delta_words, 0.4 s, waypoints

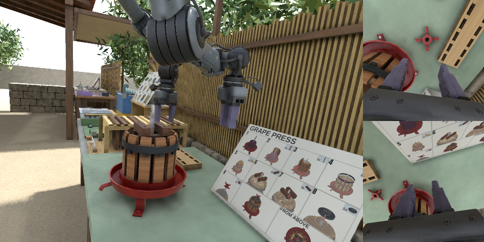R 166 117 683, 0 100 0, 35 0 -94, 34. L -61 160 900, 0 100 0, 78 0 63, 62. Base. Camera 396, 2 18 98, 100 -9 0

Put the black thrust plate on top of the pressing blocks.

R right 0 L left 55 down 57 away 70 ccw 35 B500500500
